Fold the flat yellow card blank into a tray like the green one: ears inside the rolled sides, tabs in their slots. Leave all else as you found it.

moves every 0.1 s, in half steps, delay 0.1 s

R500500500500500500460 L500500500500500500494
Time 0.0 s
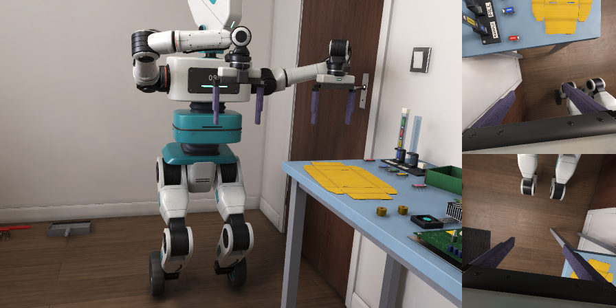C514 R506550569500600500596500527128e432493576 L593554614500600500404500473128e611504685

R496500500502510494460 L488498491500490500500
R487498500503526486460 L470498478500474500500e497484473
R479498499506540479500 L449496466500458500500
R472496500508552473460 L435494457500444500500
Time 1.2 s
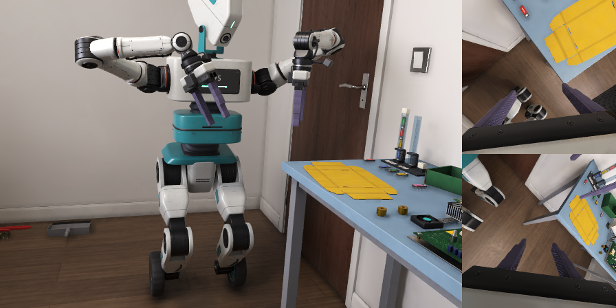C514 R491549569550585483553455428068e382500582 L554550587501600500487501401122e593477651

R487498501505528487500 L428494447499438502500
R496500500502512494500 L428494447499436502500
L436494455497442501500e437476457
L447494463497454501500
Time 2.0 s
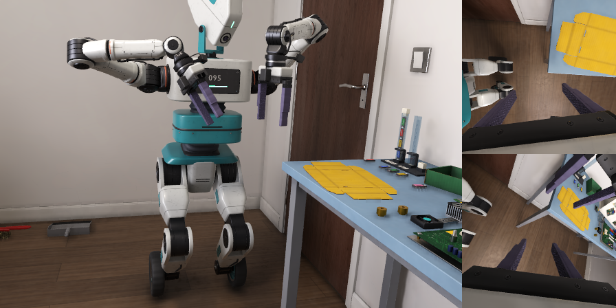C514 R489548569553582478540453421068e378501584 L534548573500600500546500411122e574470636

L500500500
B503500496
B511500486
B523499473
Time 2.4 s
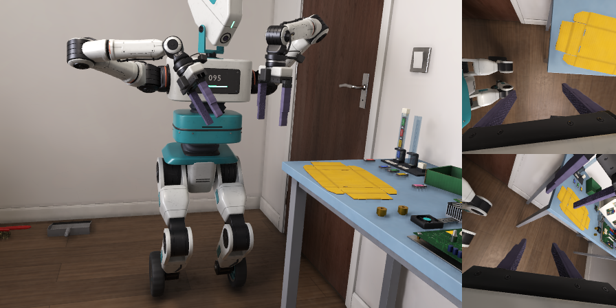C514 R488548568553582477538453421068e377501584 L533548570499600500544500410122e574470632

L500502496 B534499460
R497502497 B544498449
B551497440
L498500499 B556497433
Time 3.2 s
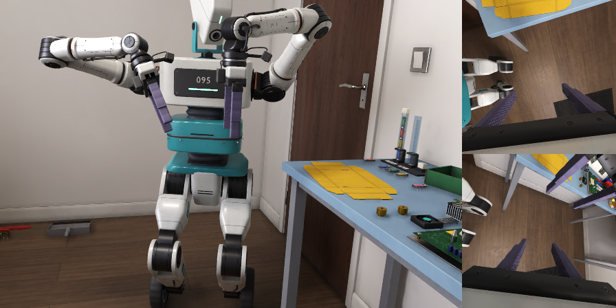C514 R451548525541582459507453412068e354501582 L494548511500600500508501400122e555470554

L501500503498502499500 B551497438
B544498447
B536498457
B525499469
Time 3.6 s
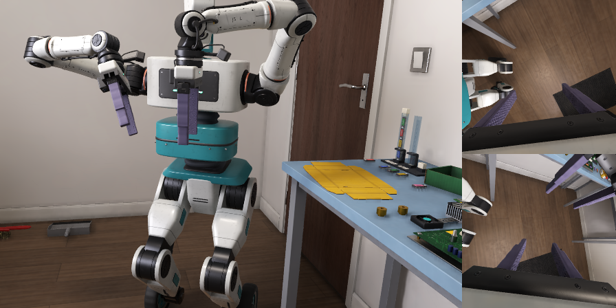C514 R430548511534582453492453412068e344501584 L470549490500600500490500400122e537470522

B514500483
R504498501 L504498501500498500500 B506500497
B509500511
B520501525
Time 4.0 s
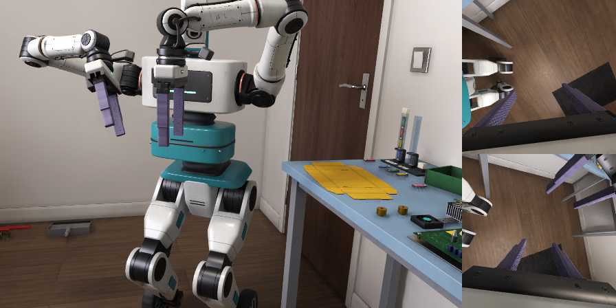C514 R427548508533582452490453412068e342501581 L467548486500600500489500401122e534470516

R501502496 L501502496 B534501538
B545502549
B553503559
B559503565
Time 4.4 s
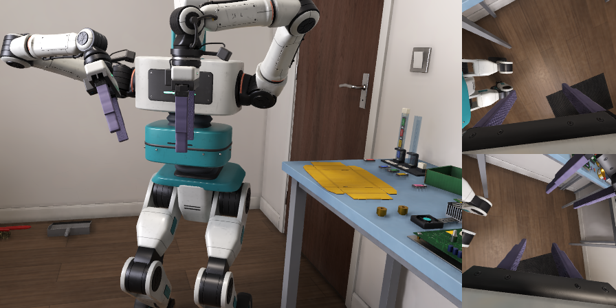C514 R437548484539582458503453412068e343501544 L480548468500600500504500400122e542470508

L503502499 B562503569
R501500498 B562504570
R503500499500498500500 L502500501 B559504567
B554504562
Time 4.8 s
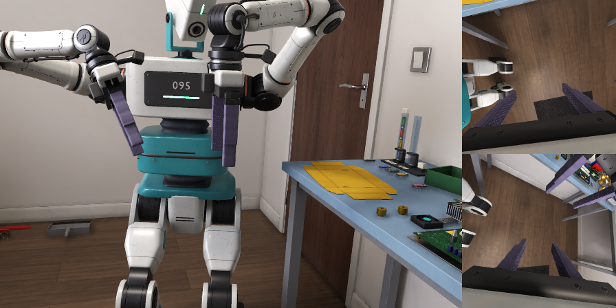C514 R458548452547582467522453415068e353501491 L503548445500600500525500403122e555470498

R499500502500500500500 B547503554
B538502543
B527501530
R497498501 L497498501 B515500517
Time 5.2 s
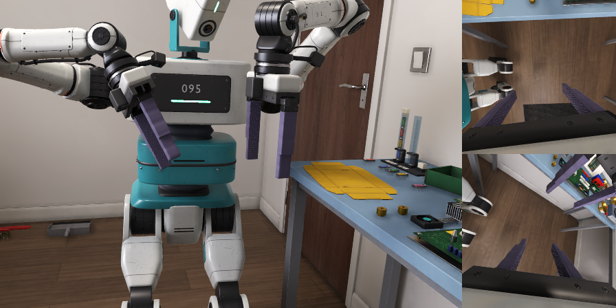C514 R475549434551582475534453418068e366501458 L521549434500600500538500408122e565470494

L496498500 B504500507
B498500506
B498500513
R500500500 B499500522
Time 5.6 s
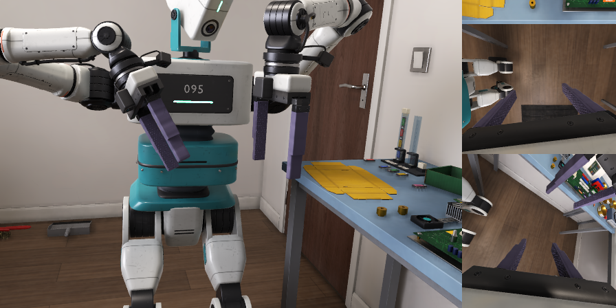C514 R478548434552582476536453420068e368501454 L523548435500600500541500409122e566470496

L503502499 B499500530
L502500501 B499499538
B498499545
R502500501 L502500501 B498500551
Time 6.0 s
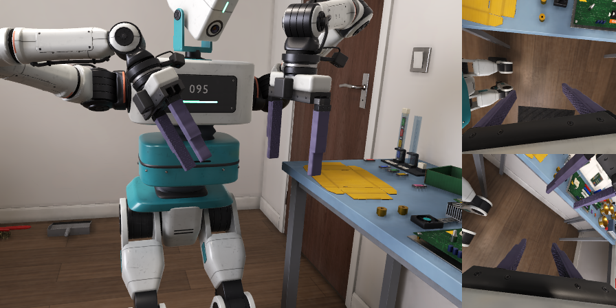C514 R489548436555582482545453424068e378501444 L535548442500600500551500414122e570470508

B498500557
B497500562
B497500567
B497500571
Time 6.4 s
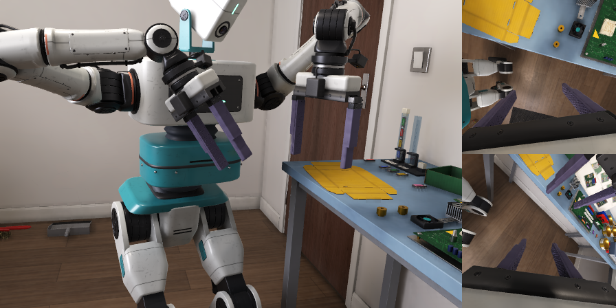C514 R509548443557582493559453434068e398501430 L552548458500600500566500425122e574470529

B496500575
B496500577
B496500579
R502500501 L500500500 B496499580
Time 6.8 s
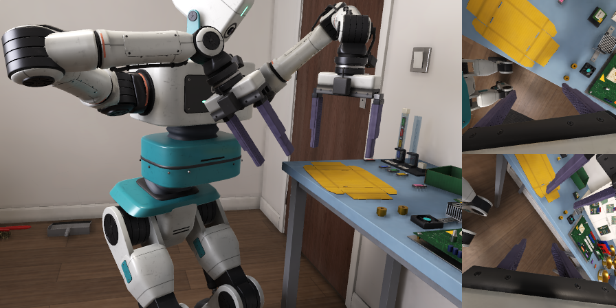C514 R530548457557582506573453450068e425501418 L568548482500600500582500443122e573470556

B496499581
B496500581
B496500579
B496500577
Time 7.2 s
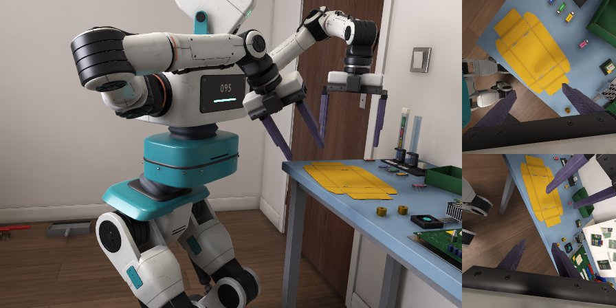C514 R548548477554582520583453470068e457501412 L579548510500600500594500465122e565470583

B497500574
B497500571
B497499567
R498500499 B497499562
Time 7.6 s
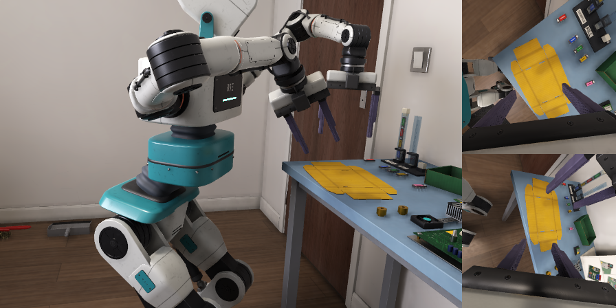C514 R560548497548582532588453489068e485501414 L582548537500600500599500487122e553470605

R499500497 B497500556
L500500500500500500500 B497500550
B498500544
B499500537
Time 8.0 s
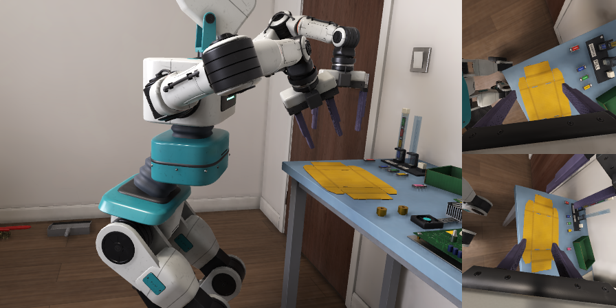C514 R565548513542582539588453503068e504501419 L581548556500600500600500503122e541470619

L501500498 B499500529
B499500522
R499500497 B499500514
L501500498 B499500506
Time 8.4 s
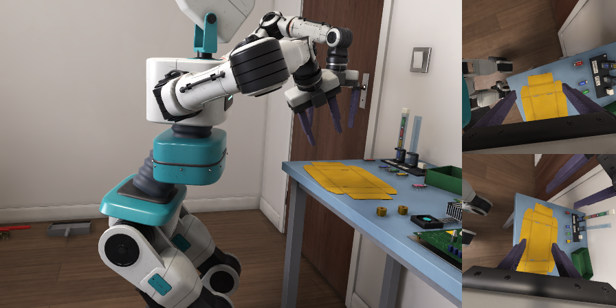C514 R566548520539582542588453509068e512501422 L579548564500600500599500510122e535470624

hold
hold
hold
hold
R496500500 L504526501
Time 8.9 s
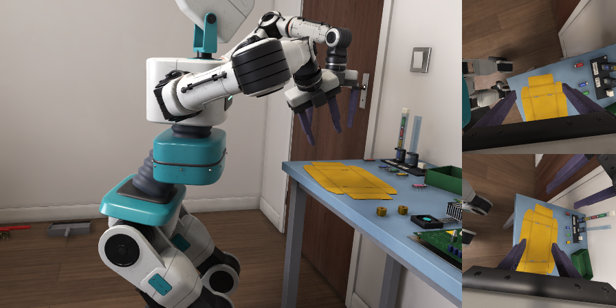C514 R566548520539582542588453509068e512501422 L579548564500600500599500510122e535470624

R494500500 L509554503
R492502499 L509578505500498500500
R487502500 L505590504e522526498
R487502500 L502582501e519522494
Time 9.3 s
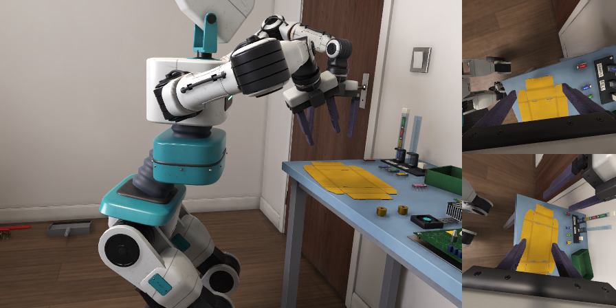C514 R565549520539582542588453509068e511502422 L581561565500600500599500511122e540475624

R491500501 L500564500
R496500500500498500500 L498536499
L500510500
hold
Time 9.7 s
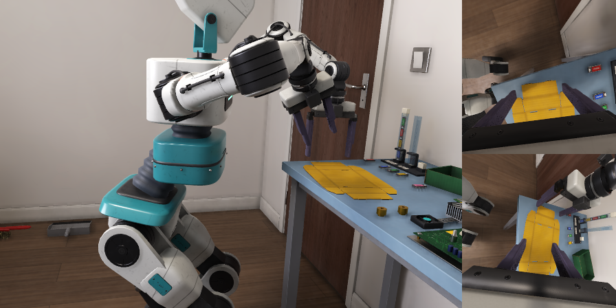C514 R563549520539582542588453510068e511502421 L581573565500600500599500511122e542478623

hold
hold
L500518500
L500536500500498500500
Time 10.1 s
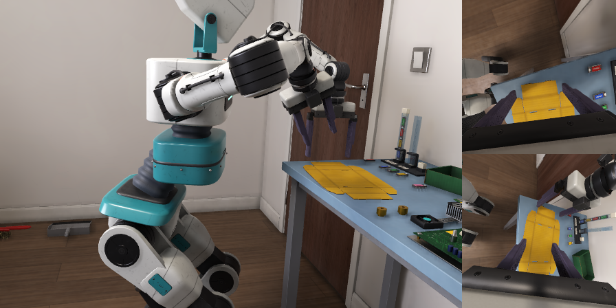C514 R563549520539582542588453510068e511502421 L581574565500600500599500511122e542479623

L500534500
L500520500500500500480
L498508499
hold
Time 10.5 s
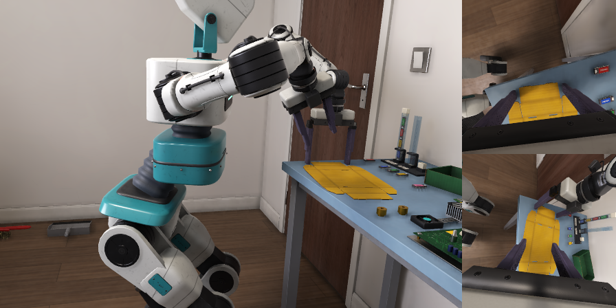C514 R563549520539582542588453510068e511502421 L581579565500600500599500512110e544481622

hold
R502502501 L501502503499500502500
R506510500 L501492503498500510500
R513522500 L502480501499500519497
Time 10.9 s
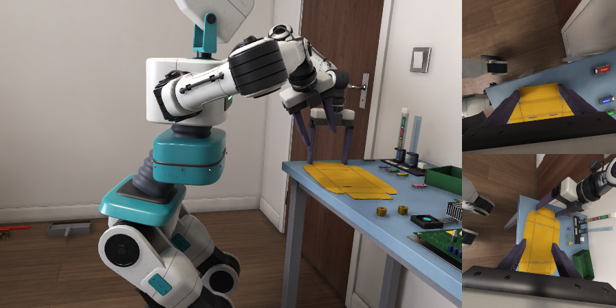C514 R563550520539582542588453510068e511502422 L581578565497600499599503512105e544482623

R516528502 L503472499497500525500
R516530502 L503470499496500528500
R515528501 L504474501496500528500e524540492
R515526501 L504480500498500523500e524544494
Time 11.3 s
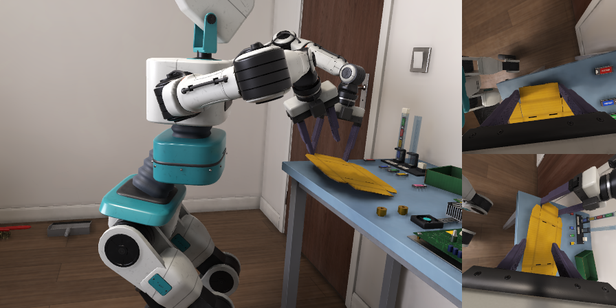C514 R567556521539582542588453510068e513505422 L582572565476597497596524511105e549488621

R518534503 L502490501500500513500
R522540504
R518538503
R515528501
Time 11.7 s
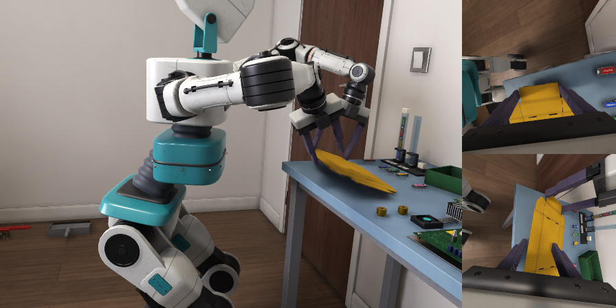C514 R571564521539582542588453510068e516509423 L582571565471596497595529511105e550492620

R509514499
hold
hold
R498502499
R500504500500500500460
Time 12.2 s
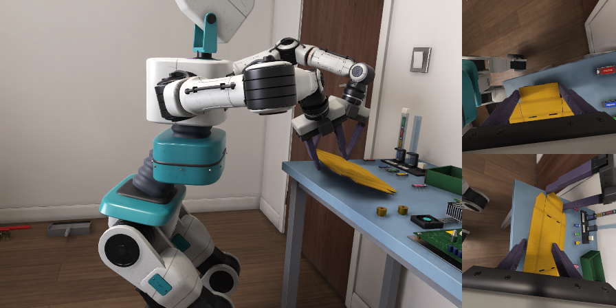C514 R572566521539582542588453510068e516510423 L582571565471596497595529511105e550492620

R500504500500500500460
R500502500500500500460
R500500500500500500460
R500498500500500500460
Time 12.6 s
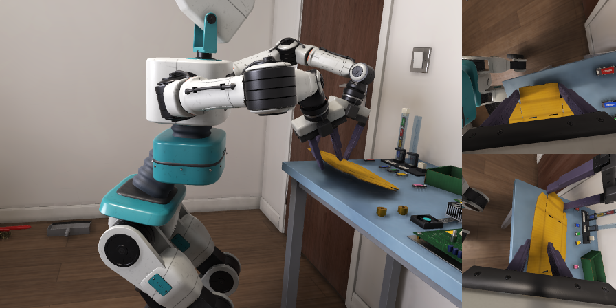C514 R572567521539582542588453510028e516510423 L582571565471596497595529512105e550492620

R502498501500500500490
R502500501500500500490
R502500501500500500490
R499502502500500500495
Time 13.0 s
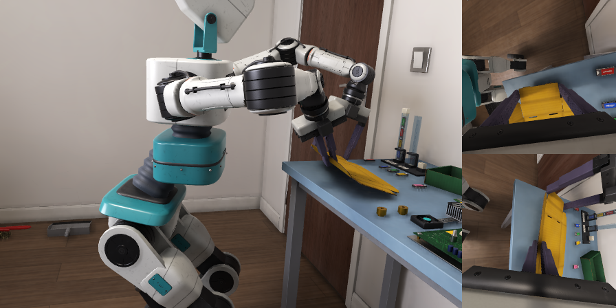C514 R572566521539582542588453510012e516510423 L582571565471596497595529511105e550492620

R500502500500500500488
R500500500
L502500501
L502500501500500500517
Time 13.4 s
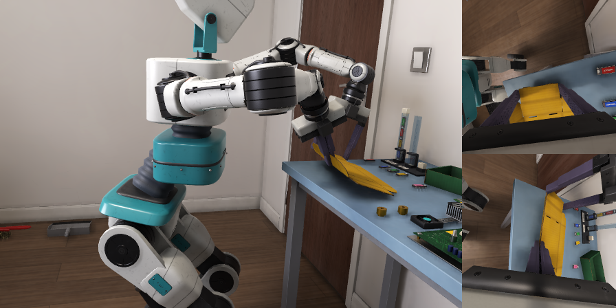C514 R572566521539582542588453510001e517510423 L582571565471596497595529511105e551492620

hold
L502500501
hold
L500496500498500499500
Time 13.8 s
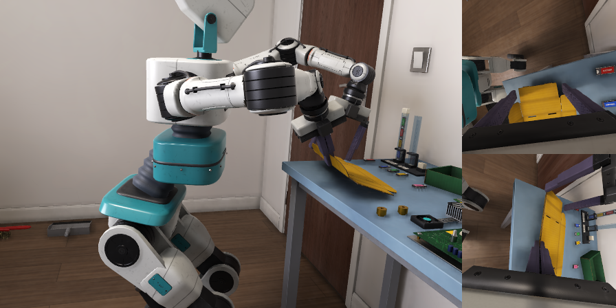C514 R572567521539582542588453510001e516510423 L582571565471596497595529511122e551492620

L506466500492498493500
R500502500499500502500 L512436496485496484500
R496508500498500512500 L518430481482496480500
R492516499497500525500e516492514 L522438463481498482500
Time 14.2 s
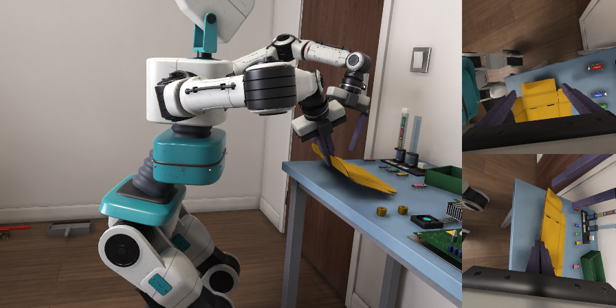C514 R572567521536583542589456511001e517510424 L584560563481597487597520511122e546487627

R490524498496500533500e524496522 L527450446481498482500
R486530497496500539500e529502526 L528460436479496482460
R484532498496500545500 L529464434479496482460
R485528499495500543500 L528464436481498482460e495486490
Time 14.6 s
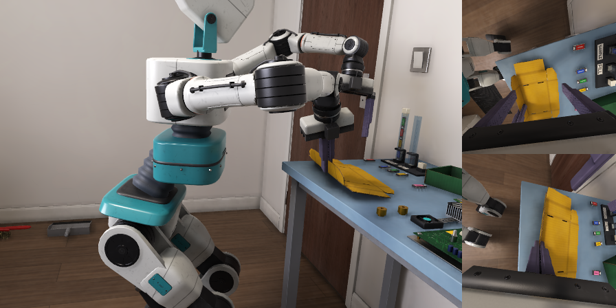C514 R569573521511591539598484512001e524510430 L591550550495596472599508511122e545484626

R489520500497500531500 L522470446485498484500
R494512500497500518534 L517476459488498487479
L511488476492498493500
hold
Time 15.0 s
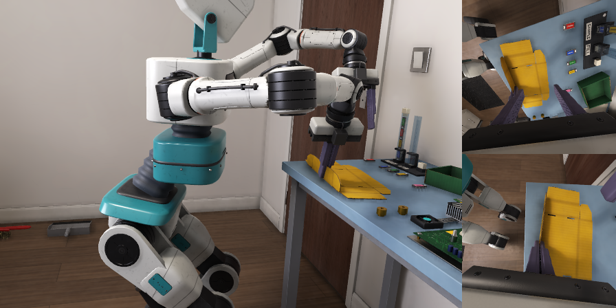C514 R567576521496593537599500512001e528511434 L595545541504593463599500512080e545482624

hold
hold
hold
R500498500
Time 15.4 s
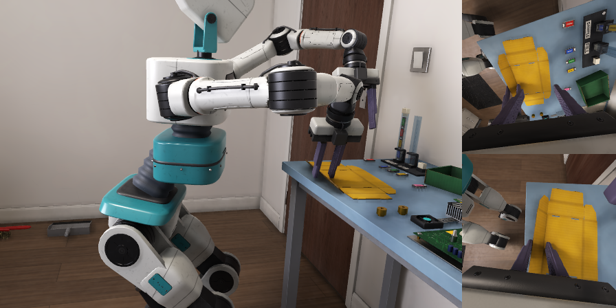C514 R567576521496593537599500512035e528511434 L595545541504593463599500512080e545483624

R496484500
R490472498
R484476498
R480490497
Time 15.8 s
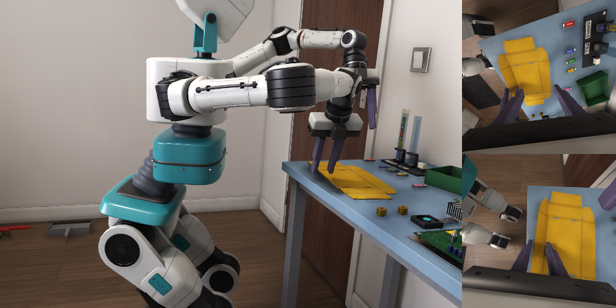C514 R565572520496593537599500512035e526509433 L594545541504593463599500512080e545483624

R484508498
R490524498
R494530500
R494526500
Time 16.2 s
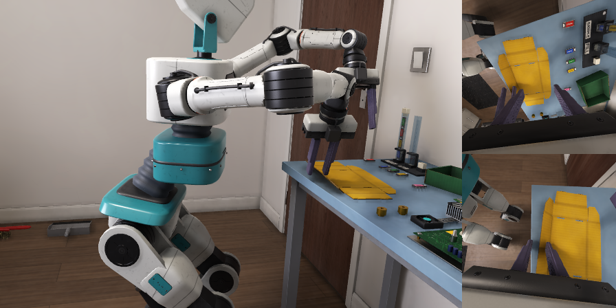C514 R563576520496593537599500512035e526511431 L594545541504593463599500512080e545483624

R496516499
hold
hold
L494522498
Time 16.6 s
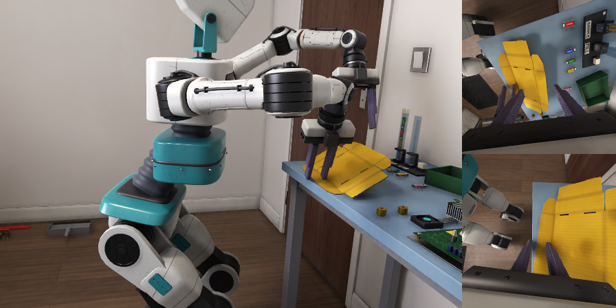C514 R562577520496593537599500512035e525512431 L594545541504593463599500512080e545483624

L491548497
L494568498
L496576499
L498556499e507516503
